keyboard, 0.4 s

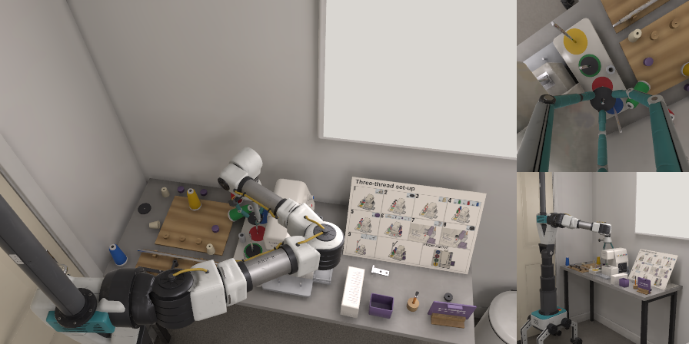R -134 1365 930, -1 100 1, -29 -1 96, 39, tips 0 -24 198, 24 13 199, -23 12 199. Base. Camera 2281, -7 77 64, 100 9 0

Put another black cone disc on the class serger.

> f62 x15
